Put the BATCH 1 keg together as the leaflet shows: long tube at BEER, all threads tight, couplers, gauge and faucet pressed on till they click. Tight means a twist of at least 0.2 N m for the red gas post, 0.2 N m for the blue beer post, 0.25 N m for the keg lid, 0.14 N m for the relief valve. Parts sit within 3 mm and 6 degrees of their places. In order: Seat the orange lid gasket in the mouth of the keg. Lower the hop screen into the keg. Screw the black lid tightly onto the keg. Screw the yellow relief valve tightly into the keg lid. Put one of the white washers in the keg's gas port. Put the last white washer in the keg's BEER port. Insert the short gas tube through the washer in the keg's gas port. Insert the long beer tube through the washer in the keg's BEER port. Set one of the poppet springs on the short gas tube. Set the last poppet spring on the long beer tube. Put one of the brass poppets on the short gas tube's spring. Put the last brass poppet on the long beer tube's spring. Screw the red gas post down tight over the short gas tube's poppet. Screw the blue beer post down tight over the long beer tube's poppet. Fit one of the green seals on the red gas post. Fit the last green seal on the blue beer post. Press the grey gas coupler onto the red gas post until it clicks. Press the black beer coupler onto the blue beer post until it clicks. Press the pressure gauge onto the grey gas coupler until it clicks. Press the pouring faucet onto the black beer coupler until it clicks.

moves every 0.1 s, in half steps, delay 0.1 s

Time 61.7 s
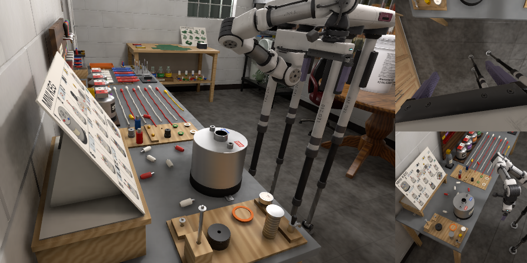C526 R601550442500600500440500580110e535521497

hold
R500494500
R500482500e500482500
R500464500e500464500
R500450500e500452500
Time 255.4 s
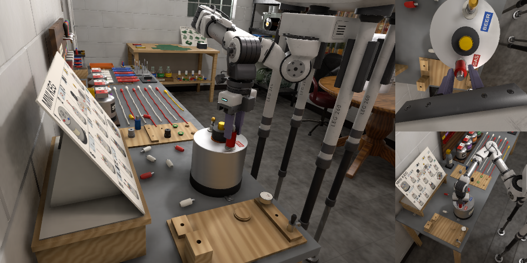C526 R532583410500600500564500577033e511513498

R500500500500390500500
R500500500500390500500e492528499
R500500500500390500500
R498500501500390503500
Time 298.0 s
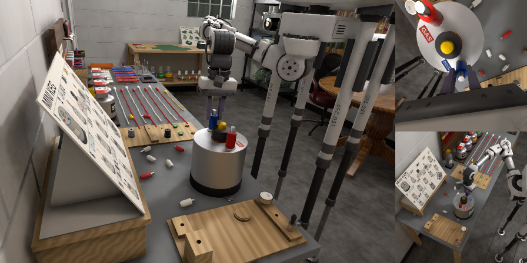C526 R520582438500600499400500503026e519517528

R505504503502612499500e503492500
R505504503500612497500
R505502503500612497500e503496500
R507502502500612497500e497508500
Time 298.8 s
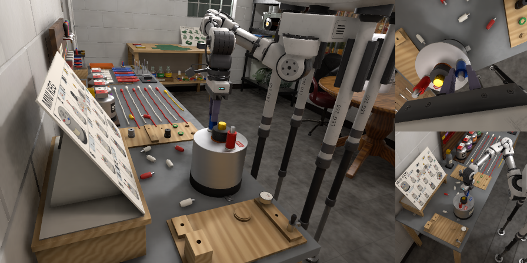C526 R519582438499600500492500600026e520515528

R507502499499612498500e500500503
R507502499499612498500e498506501
R507502499499612498500
R507502499499604498500
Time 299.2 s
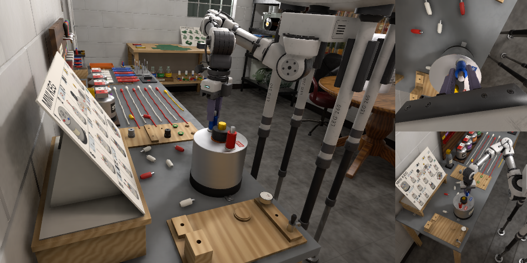C526 R520582439499600501565500576026e520515528

R506502498499568498500
R506502498499528498500
hold
hold
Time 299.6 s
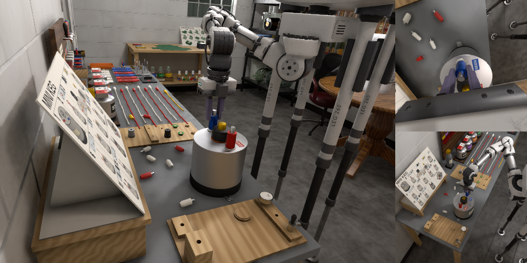C526 R520582439499600501594500535026e521512528

R506502498499500498510
R506502498499500498507
hold
hold
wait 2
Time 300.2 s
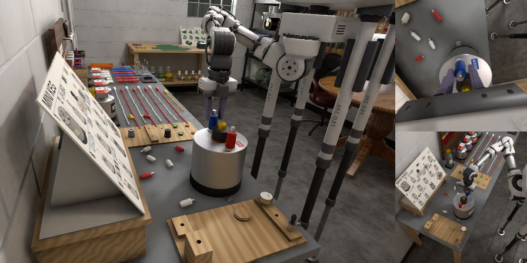C526 R521583438500600501594500535033e521512528

R499500498500492500500
R497500500500456500500e496512501
R497500500500416500500
R498500501500394500500
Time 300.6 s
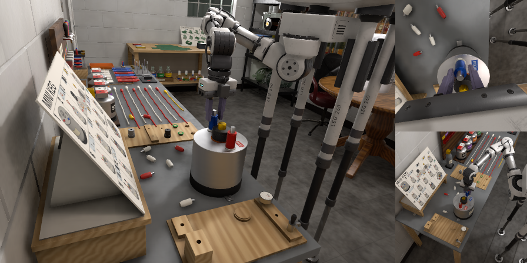C526 R520583438500600500580500561033e520515528

R500500500500388500500e488538505
R500500500500388500500
R500500500500388500500e491532502
R499500498500388500500
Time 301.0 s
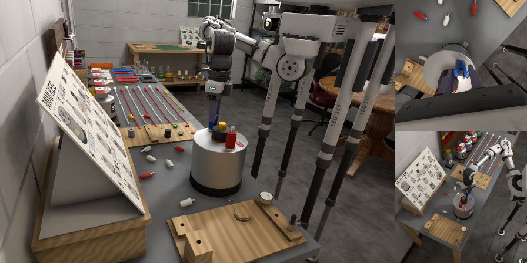C526 R520583438500600500523500597033e519521529

R499500498500388500500e492530499
R500500500500390500500
R500500500500390500500
R500500500500388500500e493528498
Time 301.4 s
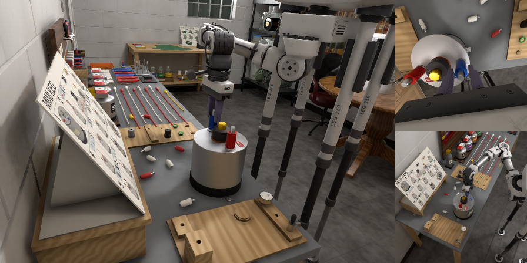C526 R520583438500600500447500585033e517528529

R500500500500388500500
R500500500500388503500
R500500500500388503500e496524498
R500500500501390502500
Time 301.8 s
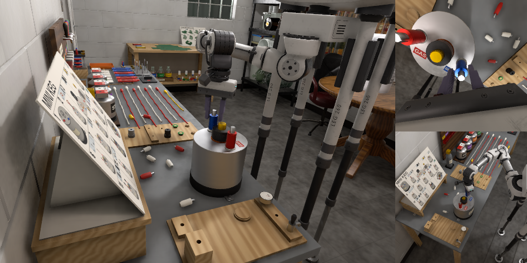C526 R520583438500600500403500522033e515534528

R500500500500390500500
R500500500500388500500e497520497
R500500500500388500500e503486503
R500500500501388502500e503478503
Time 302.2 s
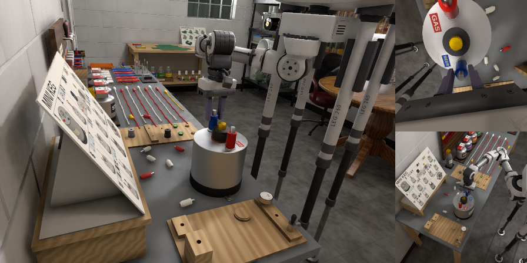C526 R520583438500600500415500447033e515539528

R500500500501390502500
R500500500500388500500e496520493
R500500500500388500500e500502500
R500500500500388500500e503484503
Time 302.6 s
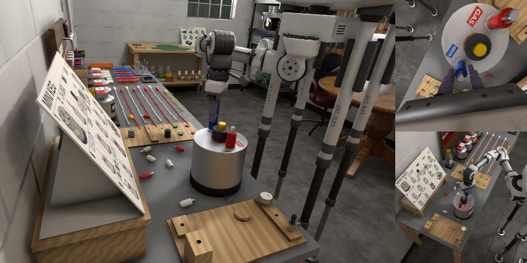C526 R520583438500600500488500401033e515538528

R500500500500390500500e501492502
R499500498500390500500
R500500500498388501500e499514496
R500500500498388501500e504486505
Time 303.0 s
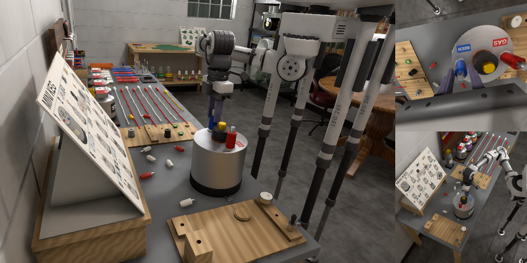C526 R520583438500600500553500415033e515538527

R500500500501396502500e501484502
R500500500500432500500
R500500500500472500500
hold
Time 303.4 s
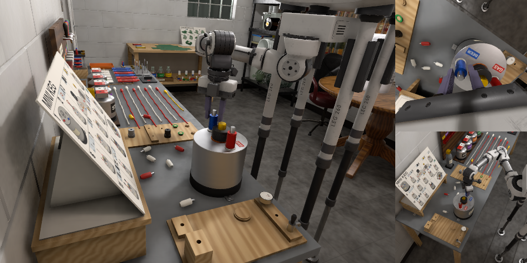C526 R520583438500600500592500460033e515538528

R500500500500500500483
hold
R500500500
hold
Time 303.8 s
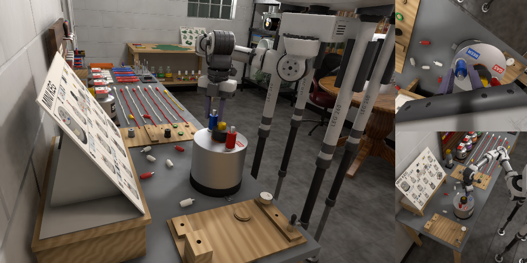C526 R520583438500600500592500460027e515538528

hold
hold
R500500500500508500500
R500500500500544500500e503484503
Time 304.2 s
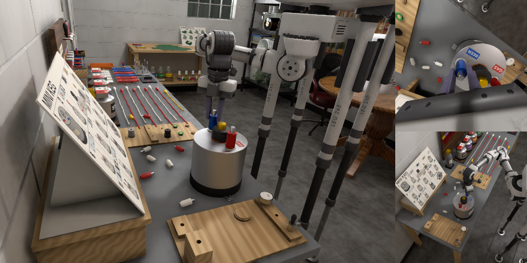C526 R520583438500600500591500459026e515538528

R500500500500586500500
R501500502500608500500e505472503
R501500502500612500500
R501500502500612500500e507468505
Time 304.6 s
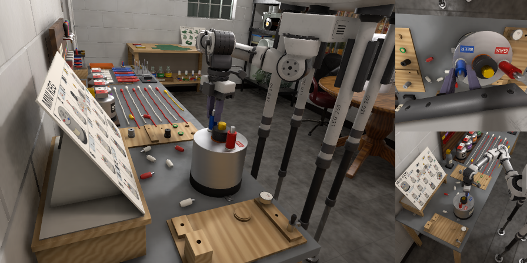C526 R520583438500600500545500411026e516533528

R503500500500612500500
R503500500499614498500e508468503
R503500500499614498500
R503500500499612498500e510466502
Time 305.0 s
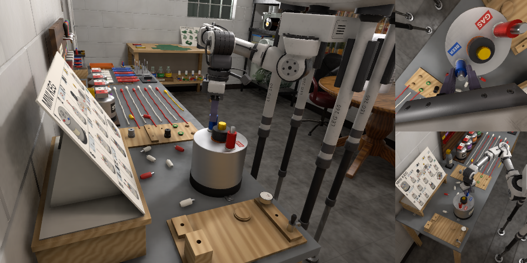C526 R520583438500600500477500403026e517528529

R503502500499612498500
R503502500499612498500e510466499
R503502500500612500500
R503502500500614500500e511462498
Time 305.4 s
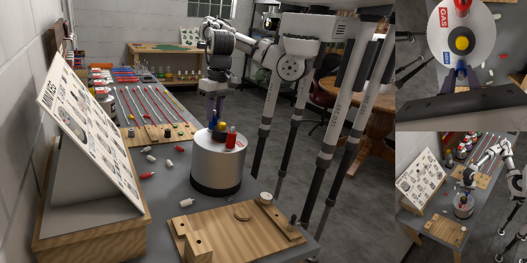C526 R520583438500600500415500448026e519521529

R503502500499614498500
R502502499499612498500e503492500
R502502499499612498500
R502502499499612498500e502496499
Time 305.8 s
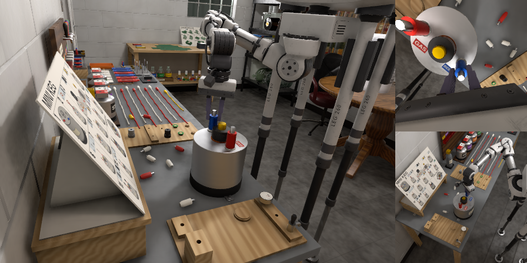C526 R520583438499600500406499534026e520516528

R502502499499614498500e497510500
R502502499499614498500
R502502499499612498500
R502502499499612498500e500504503
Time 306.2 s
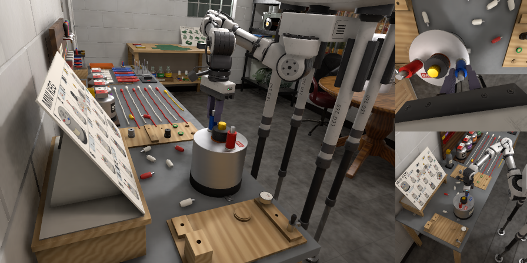C526 R520583438499600500450499587026e520516528

R500502500499612498500
R500502500499612498500e498510504
R500502500499614498500e498508501
R500502500499614498500
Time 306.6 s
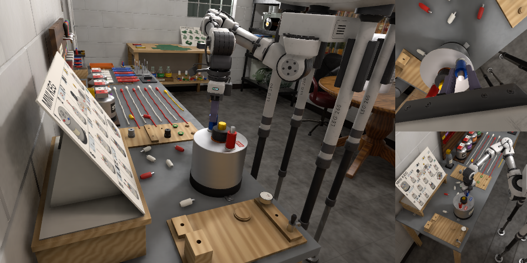C526 R520583438500600500526500596026e520515528

R501502502500614500500
R501502502500612500500e503496500
R501502502500606500500
R501502502500568500500
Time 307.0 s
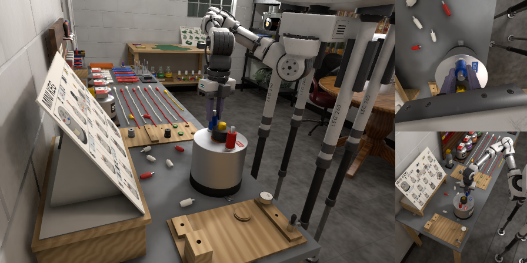C526 R520583438500600500587500549026e521513528

R501502502500528500500
hold
hold
R501502502500498500510
R501502502500498500508
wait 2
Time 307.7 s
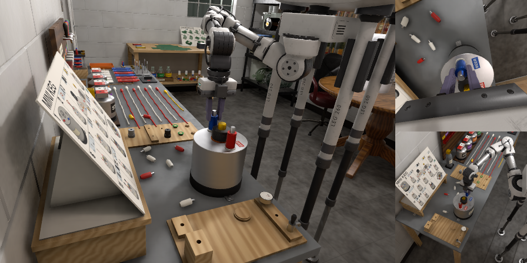C526 R520583438500600500596500529026e521512528

hold
R500500500
R500500500500492500500
R500500500500454500500
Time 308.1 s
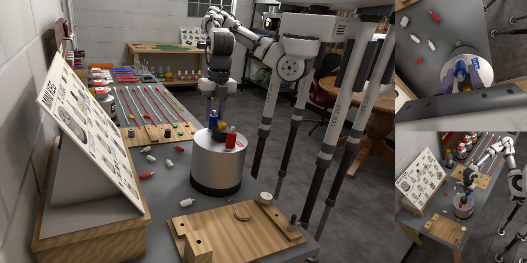C526 R520583438500600500596500529034e521512528

R500500500500412500500
R499500498500390500500
R499500498500386500500e487538500
R500500500500384500500
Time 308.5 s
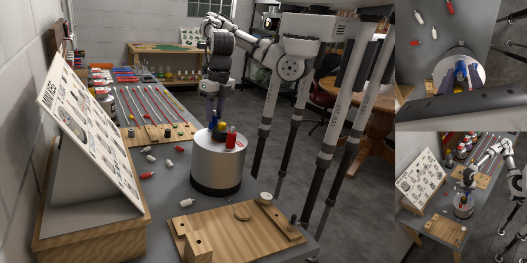C526 R520583438500600500569500572034e519519529

R500498500500384500500e490536501
R500500500498384501500e493532498
R500500500500384500500
R500500500501382502500
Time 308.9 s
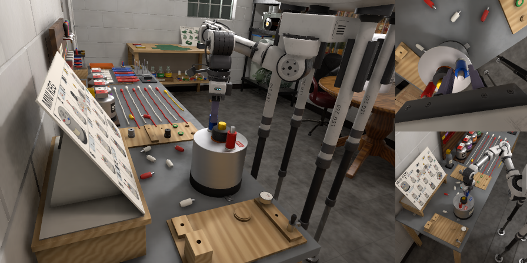C526 R520583438500600500485500599034e517528529

R499500498500384500500e493526498
R500500500500384500500
R500500500500384500500
R500500500500384503500e495530497
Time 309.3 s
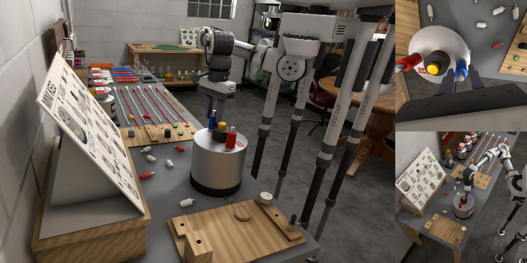C526 R520583438500600500424500564034e516532528

R500500500500384503500
R500500500500384500500e496524495
R500500500502384499500
R500500500501384502500e500494500
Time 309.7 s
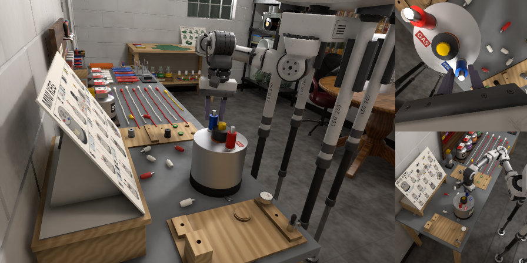C526 R520583438500600500402500478034e515539527

R500500500501384502500e501482502
R500500500500384500500e501490502
R500500500500384500500
R500500500500384500500e500502500
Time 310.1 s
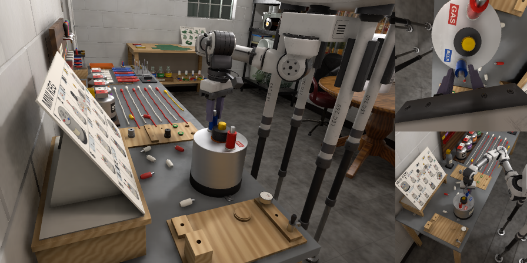C526 R520583438500600500450500414034e515539528

R500500500500384500500e503484503
R500500500500384500500
R500500500498384501500e500512500
R500500500498384501500e500508497
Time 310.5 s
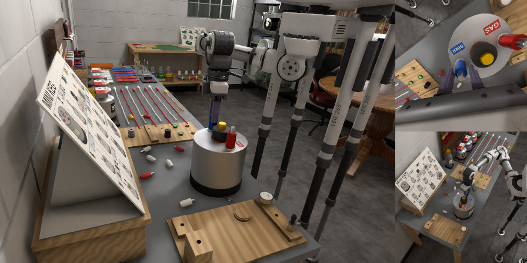C526 R520583438500600500529500404034e515539528

R500500500500392500500e503482503
R500500500500428500500
hold
hold
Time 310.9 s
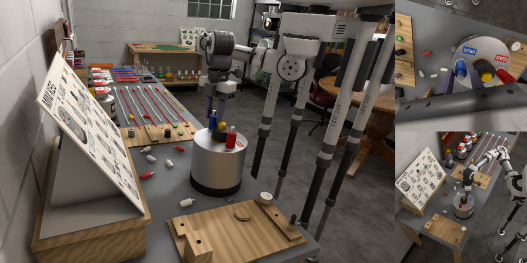C526 R520583438500600500578500437034e515537528

R500500500500500500482
hold
hold
hold
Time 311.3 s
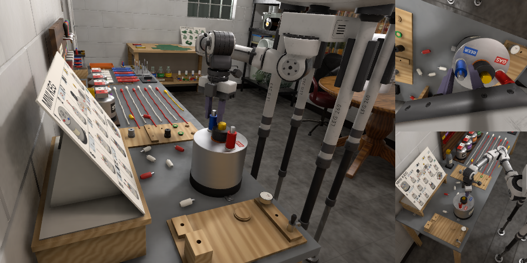C526 R520583438500600500580500439031e515537528

hold
hold
R500500500500508500500
R500500500500546500500e503484500
R500500500500588500500
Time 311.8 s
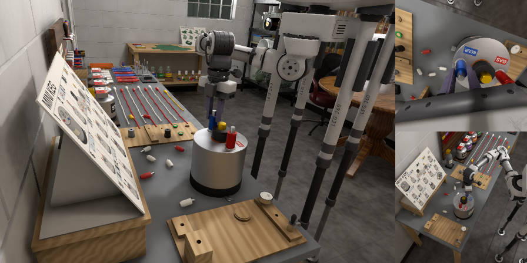C526 R520583438500600500577500436026e515536528

R500500500500612500500e505470503
R500500500500616500500
R500500500500616500500e507464502
R502500499500616500500
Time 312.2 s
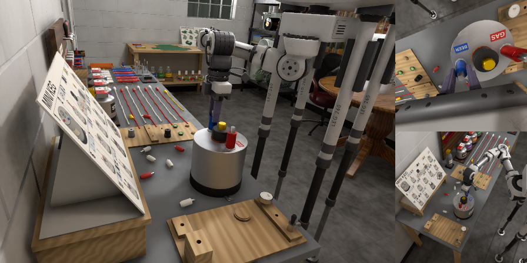C526 R520583438500600500520500402026e516532529

R502500499499616498500e508466503
R502500499499616498500
R501502502499616498500e510468499
R501502502499616498500
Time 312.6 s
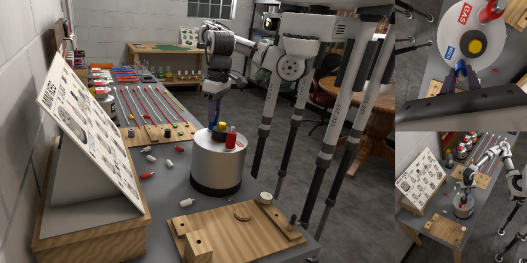C526 R520583438500600500442500418026e517525529

R501502502500616500500e511462501
R503502500502616499500
R503502500500616497500e512460495
R503502500499616498500e504490499
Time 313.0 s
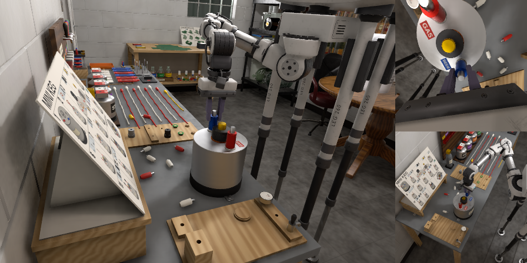C526 R520583438500600500401500486026e519518529

R501502502500616500500
R501502502500616497500e500500500
R503502500499616498500e497512503
R503502500499616498500
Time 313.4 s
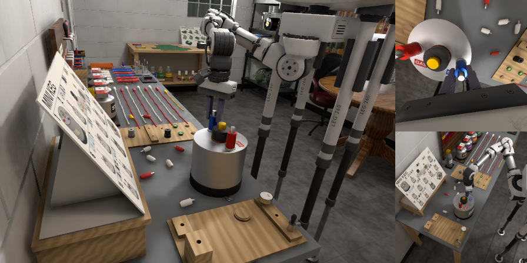C526 R520583438500600500429500571026e520515528

R503502500499616498500e500504500
R503502500499616498500e500504500
R501502502499616498500
R501502502499616498500e498508501
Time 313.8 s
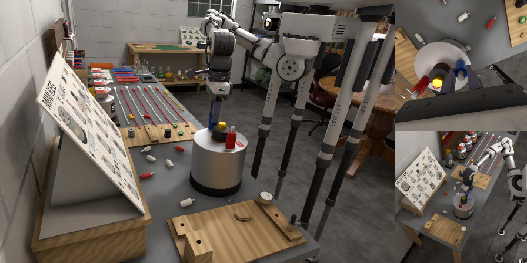C526 R520583438499600500503500600026e520515528

R503502500499616498500
R503502500499616498500
R503502500499618498500
R501502502500610500500
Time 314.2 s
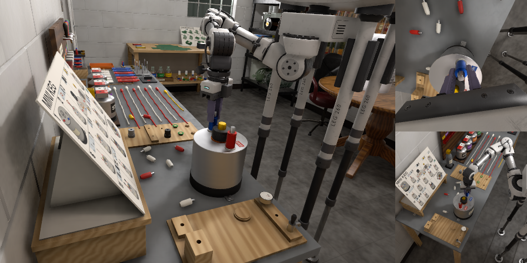C526 R520583438500600500575500566026e521512528

R501502502500570500500
R501502502500528500500
hold
hold
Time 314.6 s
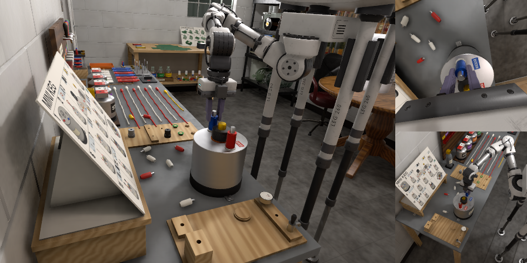C526 R520583438500600500596500529026e522509527

R501502502500500500510
R501502502500500500508
hold
R501502502500498500500
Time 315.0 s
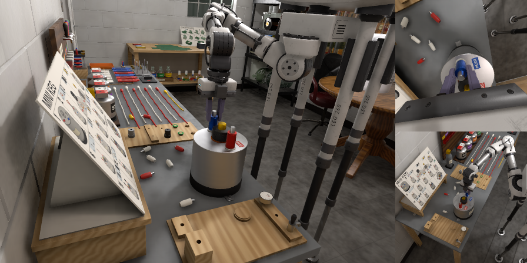C526 R520583438500600500596500528026e522509527

hold
hold
R499500498500492500500
R499500498500454500500
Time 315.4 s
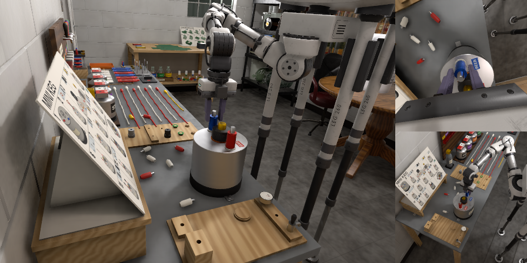C526 R520583438500600500595500531034e522510528

R500500500500412500500e490530504
R500500500500388500500
R500500500500384500500e488538505
R500498500500384500500
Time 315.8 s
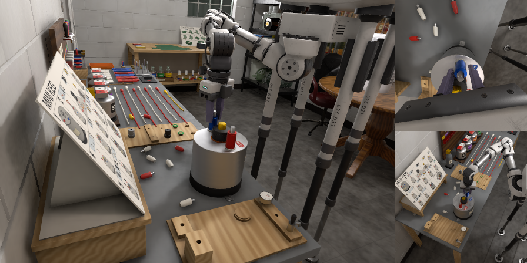C526 R520583438500600500553500585034e520517529

R500498500500384500500e490534504
R500500500500384500500
R500500500500384500500e490534501
R500500500500384500500
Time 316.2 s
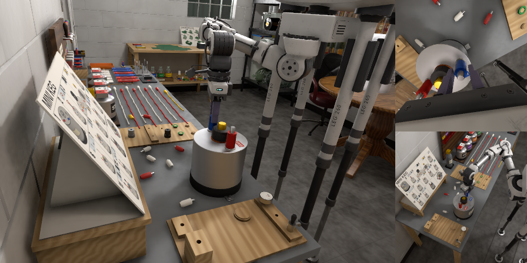C526 R520583438500600500475500597034e518524529

R500500500500384500500e493528498
R500502500500384500500
R499500498498386501500
R500500497500384503500e493528498
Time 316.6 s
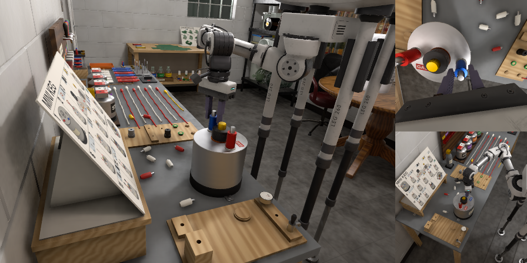C526 R520583438500600500417500556034e517529529

R500500500501384502500
R500500500501384502500e495524497
R500500500500384500500
R500500500500384500500e496524495
